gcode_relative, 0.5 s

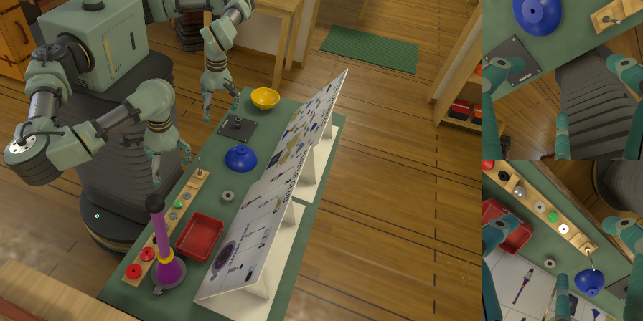R 412 -280 183, -1 0 -100, -24 97 0, 103, tips 0 -63 147, 50 29 147, -50 29 147. L 447 -24 218, 0 1 -100, 0 -100 -1, 101, tips 0 63 147, 49 -28 147, -49 -29 147. Base. Camera 810 -808 915, -21 64 -74, 92 38 7

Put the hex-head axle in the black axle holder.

T1 G91 G1 X21.8 Y-28.3 Z-88.5 A0.1 B0.0 C10.5 S67.0
T1 M100 (thumb) 0.0 12.8 0.0
T1 M100 (index) -14.3 -9.2 0.0
T1 M100 (middle) 14.2 -8.5 0.0
T2 G91 G1 X0.8 Y-74.0 Z-55.1 A0.0 B0.0 C0.0 S63.7
T2 M100 (thumb) 0.0 -13.6 0.0
T2 M100 (index) -14.7 8.7 0.0
T2 M100 (middle) 14.6 8.4 0.0
